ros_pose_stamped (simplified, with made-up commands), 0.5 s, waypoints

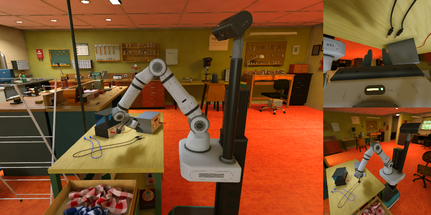R 441 -127 102, -47 -54 -70, 76 -65 -1, 29. Base. Camera 224 998 569, 5 -96 -26, -100 -5 -1
pose: {position: {x: 0.4410, y: -0.1267, z: 0.1019}, orientation: {x: 0.838, y: 0.386, z: -0.351, w: 0.158}}
gripper: {position: 0.0287}
base: {forward: 0.0000, left: 0.0000, turn_left: 0.000}

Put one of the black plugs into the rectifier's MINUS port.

pose: {position: {x: 0.4666, y: -0.1911, z: 0.0811}, orientation: {x: 0.884, y: 0.255, z: -0.376, w: 0.106}}
base: {forward: -0.0001, left: 0.0000, turn_left: 0.000}
